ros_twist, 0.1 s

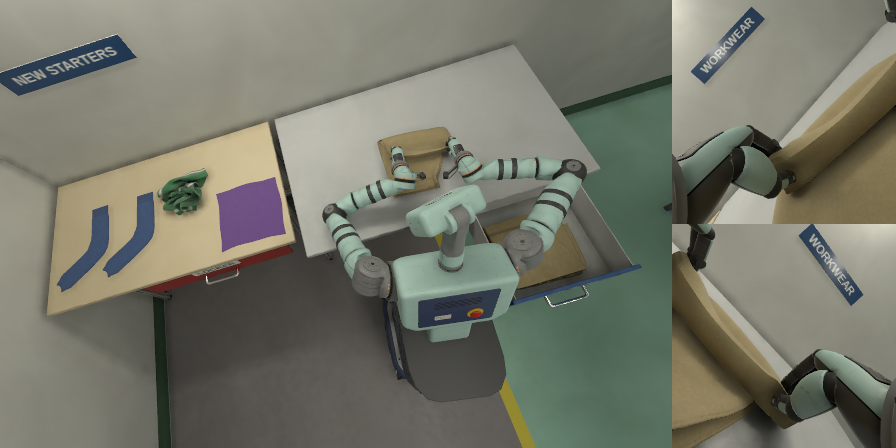R 634 -160 839, 50 2 -86, 86 4 50, 2, tips 12 36 102, 14 51 105, 4 50 104. L 644 47 839, 50 2 -87, -87 -3 -50, 0, tips 11 -36 102, 18 -49 105, 4 -49 105. Base. Camera -79 230 1986, 38 8 -92, -13 -98 -14

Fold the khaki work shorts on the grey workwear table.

right_twist: {linear: {x: -0.022, y: 0.004, z: 0.000}, angular: {x: 0.00, y: 0.00, z: 0.00}}
right_gripper: {position: 0.000}
right_thumb: {thumb_x: 0.000, thumb_y: 0.000, thumb_z: 0.000}
right_index: {index_x: 0.000, index_y: 0.000, index_z: 0.000}
right_middle: {middle_x: 0.000, middle_y: 0.000, middle_z: 0.000}
left_twist: {linear: {x: -0.032, y: 0.001, z: 0.000}, angular: {x: 0.00, y: 0.00, z: 0.00}}
left_gripper: {position: 0.000}
left_thumb: {thumb_x: 0.000, thumb_y: 0.000, thumb_z: 0.000}
left_index: {index_x: 0.000, index_y: 0.000, index_z: 0.000}
left_middle: {middle_x: 0.000, middle_y: 0.000, middle_z: 0.000}
cmd_vel: {linear: {x: 0.000, y: 0.000}, angular: {z: 0.00}}
